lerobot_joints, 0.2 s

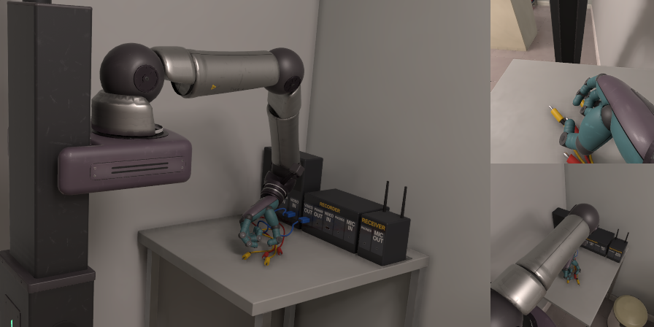R joints 1 88 30 62 144 -88 59, 450 52 27, -12 -53 -84, -97 23 -1, 14, tips 17 27 106, 17 68 108, 6 44 75, -10 41 66, -21 39 60. Torso joints 830. Base. Camera -483 -1042 556, 60 77 -22, 79 -60 7
{"j1.pos": 0.8, "j2.pos": 88.2, "j3.pos": 30.0, "j4.pos": 61.8, "j5.pos": 144.3, "j6.pos": -87.9, "j7.pos": 59.3, "grip.pos": 14, "thumb_x.pos": 17.5, "thumb_y.pos": 27.0, "thumb_z.pos": 105.9, "index_x.pos": 17.2, "index_y.pos": 67.7, "index_z.pos": 107.9, "middle_x.pos": 6.3, "middle_y.pos": 44.0, "middle_z.pos": 74.5, "ring_x.pos": -9.8, "ring_y.pos": 40.8, "ring_z.pos": 65.5, "little_x.pos": -21.0, "little_y.pos": 39.4, "little_z.pos": 59.8, "t1.pos": 829.6, "forward.pos": 0.0, "left.pos": 0.0, "turn_left.pos": 0.0}

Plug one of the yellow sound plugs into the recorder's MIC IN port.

{"j1.pos": 7.9, "j2.pos": 86.0, "j3.pos": 31.9, "j4.pos": 68.4, "j5.pos": 143.5, "j6.pos": -80.5, "j7.pos": 53.8, "grip.pos": 14, "thumb_x.pos": 17.4, "thumb_y.pos": 27.0, "thumb_z.pos": 105.9, "index_x.pos": 16.9, "index_y.pos": 67.5, "index_z.pos": 107.9, "middle_x.pos": 6.2, "middle_y.pos": 44.0, "middle_z.pos": 74.4, "ring_x.pos": -9.8, "ring_y.pos": 40.8, "ring_z.pos": 65.5, "little_x.pos": -21.2, "little_y.pos": 39.4, "little_z.pos": 59.5, "t1.pos": 829.6, "forward.pos": 0.0, "left.pos": 0.0, "turn_left.pos": 0.0}
